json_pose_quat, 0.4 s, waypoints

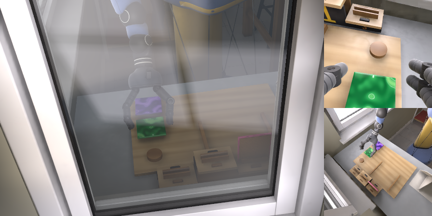R 606 -910 88, 56 -39 -73, -48 -87 9, 105, tips 0 -65 177, 15 63 178, -15 63 178. Base. Camera 1498 -1491 957, -65 46 -61, 63 77 -9
{"arm": {"position": [0.606, -0.910, 0.088], "rotation": [0.133, 0.905, -0.215, 0.341], "gripper": 0.105, "thumb": [0.000, -0.065, 0.177], "index": [0.015, 0.063, 0.178], "middle": [-0.015, 0.063, 0.178]}, "base": [0.000, 0.000, 0.000]}

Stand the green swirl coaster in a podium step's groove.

{"arm": {"position": [0.608, -0.909, 0.042], "rotation": [0.137, 0.906, -0.210, 0.341], "index": [0.015, 0.064, 0.178]}}
